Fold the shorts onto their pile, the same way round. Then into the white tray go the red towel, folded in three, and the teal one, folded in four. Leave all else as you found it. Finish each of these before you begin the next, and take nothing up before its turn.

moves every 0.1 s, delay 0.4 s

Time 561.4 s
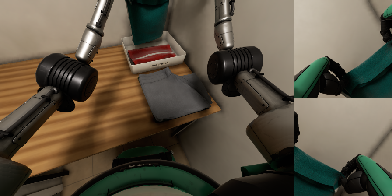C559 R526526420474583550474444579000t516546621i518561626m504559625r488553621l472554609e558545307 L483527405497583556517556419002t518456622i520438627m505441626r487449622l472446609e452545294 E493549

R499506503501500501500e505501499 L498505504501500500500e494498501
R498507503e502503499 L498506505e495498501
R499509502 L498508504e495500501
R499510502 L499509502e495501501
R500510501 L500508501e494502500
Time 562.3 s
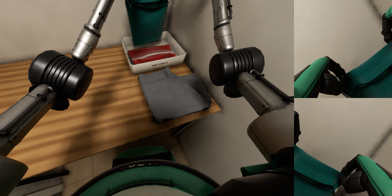C559 R525531422473582551474443578000t516546621i518561626m504559625r488553621l472554609e559546307 L482531408497582557517557419002t518456622i520438627m505441626r487449622l472446609e449544295 E493549

R501507497 L501507497e495503499
R502507494 L501506495e493504499
R503507492 L502506493e492504499
R503506492499500499500 L502506491499500500500e492504499
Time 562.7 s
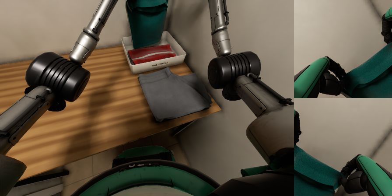C559 R525536422473582551474443578000t516546621i518561626m504559625r488553621l472554609e560549306 L482535408497582557517557419002t518456622i520438627m505441626r487449622l472446609e446545295 E493549

R502506492 L503506491
R502506492499500500500 L502507492498500500500
R503507492 L502507493
R503506493499500500500 L503505493
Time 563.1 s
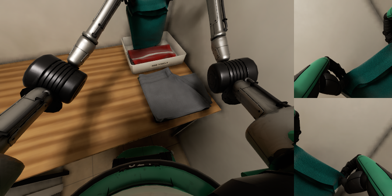C559 R526539420473582551474443578000t516546621i518561626m504559625r488553621l472554609e561553305 L483539406496582557518557420002t518456622i520438627m505441626r487449622l472446609e443547294 E493549

R502506493499500499500 L502506492499500500500
R502506492499500499500 L502506492
R502507492 L502506493499501500500
R502506493498500500500 L502506493
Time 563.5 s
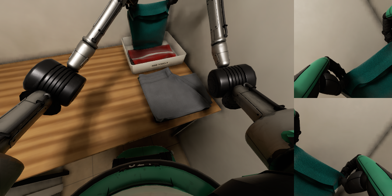C559 R527542417474583550474445579000t516546621i518561626m504559625r488553621l472554609e563557303 L484542403496583555518555418002t518456622i520438627m505441626r487449622l472446609e442550294 E493549

R502505493 L502506493498500500500
R502504494 L502504494
R502503496 L502502495
R502502497 L501502497
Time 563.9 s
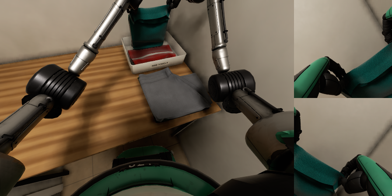C559 R528545414475584549473446580000t516546621i518561626m504559625r488553621l472554609e565560301 L485545400497584554517554418002t518456623i520438627m505441626r487449622l472446609e441553293 E493549

hold
R500500499
hold
hold
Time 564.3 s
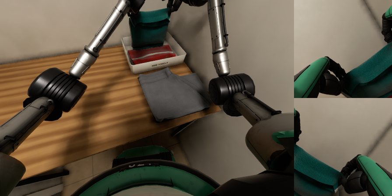C559 R529547411475584547473447580000t516546621i518561626m504559625r488553621l472554609e566562300 L486547397497585553517553417002t518456623i520438627m505441626r487449622l472446609e440554292 E493549

hold
L501499499
R501498498 L501498498
R501497497 L502497498
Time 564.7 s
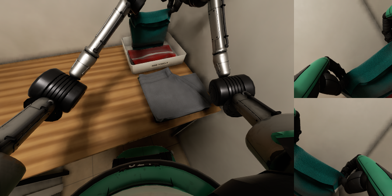C559 R529547411475585547473447580000t516546621i518561626m504559625r488553621l472554609e566563299 L486547397497585553517553417002t518456623i520438627m505441626r487449622l472446609e440555292 E493549

L501497498
hold
hold
hold
hold
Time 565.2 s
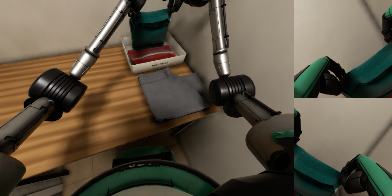C559 R529547410475585547473447580000t516546621i518561626m504559625r488553621l472554609e566563299 L486547396497585553517553417002t518456623i520438627m505441626r487449622l472446609e440555292 E493549

hold
hold
hold
hold
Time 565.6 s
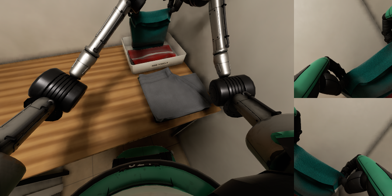C559 R529547410475585547473447580000t516546621i518561626m504559625r488553621l472554609e566563299 L486546396497585553517553417002t518456623i520438627m505441626r487449622l472446609e440555292 E493549

R501498500 L500499500
R500497500 L500498500
R500496499 L500496500500500499500
R500495499 L500495499
R500494500 L499494499
R500493500 L499493500
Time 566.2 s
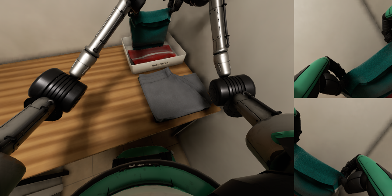C559 R529546410475585547473447580000t516546621i518561626m504559625r488553621l472554609e566563299 L486546396497585553517553417002t518456623i520438627m505441626r487449622l472446609e440555292 E493549

R499493500500500499500 L499493500
R500493500 L499493500
R500493500 L499493500
R500493500 L500493499
